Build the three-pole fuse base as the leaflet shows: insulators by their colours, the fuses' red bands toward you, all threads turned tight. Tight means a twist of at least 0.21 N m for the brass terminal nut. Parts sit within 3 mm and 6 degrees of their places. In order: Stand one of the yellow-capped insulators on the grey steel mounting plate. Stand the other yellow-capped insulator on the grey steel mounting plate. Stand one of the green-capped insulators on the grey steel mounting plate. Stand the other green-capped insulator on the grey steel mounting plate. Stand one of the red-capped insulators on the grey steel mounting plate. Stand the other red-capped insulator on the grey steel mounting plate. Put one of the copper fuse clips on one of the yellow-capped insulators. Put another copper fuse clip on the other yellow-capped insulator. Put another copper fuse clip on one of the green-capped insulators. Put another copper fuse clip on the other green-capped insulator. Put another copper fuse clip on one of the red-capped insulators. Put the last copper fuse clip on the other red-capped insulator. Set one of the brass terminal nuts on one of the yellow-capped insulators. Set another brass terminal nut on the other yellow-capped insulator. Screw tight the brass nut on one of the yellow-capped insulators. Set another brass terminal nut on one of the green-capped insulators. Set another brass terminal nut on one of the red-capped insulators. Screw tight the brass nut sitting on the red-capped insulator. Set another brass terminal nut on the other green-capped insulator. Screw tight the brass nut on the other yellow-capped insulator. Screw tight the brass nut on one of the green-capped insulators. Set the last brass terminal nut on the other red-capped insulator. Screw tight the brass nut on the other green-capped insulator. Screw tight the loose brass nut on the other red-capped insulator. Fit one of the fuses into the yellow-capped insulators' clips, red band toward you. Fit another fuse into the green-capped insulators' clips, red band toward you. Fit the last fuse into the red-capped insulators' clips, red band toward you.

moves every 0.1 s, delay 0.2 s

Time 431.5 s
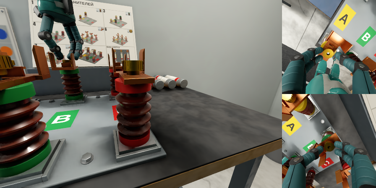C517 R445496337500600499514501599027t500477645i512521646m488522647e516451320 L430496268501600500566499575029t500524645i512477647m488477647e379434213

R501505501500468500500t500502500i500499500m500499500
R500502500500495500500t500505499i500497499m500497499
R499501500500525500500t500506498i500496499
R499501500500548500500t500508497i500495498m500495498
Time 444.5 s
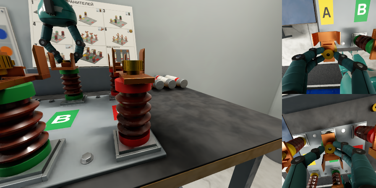C517 R445498337500600500598500518022t500480645i512518646m488521646e516452320 L430497268500600500598500518022t500520645i512480647m488481646e378436214

Rm500499500 L500500500
hold
R500498500 L500500500500497500500
R501490500 L500500500500482500500t500501500
R502482501500503500500t500498500i500503500m500502500 L500500500500466500500t500497501i500505500m500504501
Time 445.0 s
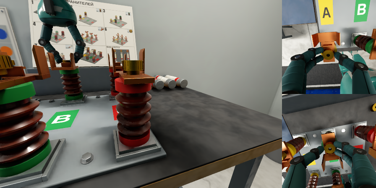C517 R445498337500600500598500518024t500479645i512520646m488521646e516452320 L430497268500600500598500518026t500522645i512478647m488479646e378436214

R509482508500515500500t500497500i500504500m500503500 L499500500500459500500t500496501i500506500e502496499
R516485515500526500500t500496500i500504500 L499501500500460500500m500505500
R519488518500532500500m500502500 L500501500500475500500t500500499i500501500m500506500
R518491519500534500500 Lt500493497i500505498m500506498
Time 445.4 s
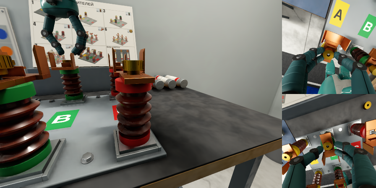C517 R447492339500600500600500503028t500477645i512522646m488523646e517449320 L430497268500600500578500563021t500520646i512482647m488481647e379435214

R521502521500540500500 L500500500500501500500t500481492i500514494m500515494
R527511525500546500500 Lt500471486i500522491m500522490
R530512528500551500500 L501500501500502501500t500468483i500523489m500524488
R529507528500553500500m500501500 L501500500500504501500i500523490m500524489
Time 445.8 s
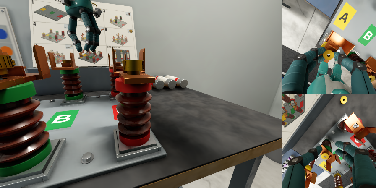C517 R456490348500600499586500449032t500475645i512524646m488524646e523447323 L430498268500600500569500572018t500519645i512484646m488483647e379435214

R529509529501553500500 L500499500500515500500t500470484
R529512529501553500500 L500499500500525499500e500501500
R529511528500553500500 L500499500500528499500i500524489
R529510528500551500500 L500500500500527500500
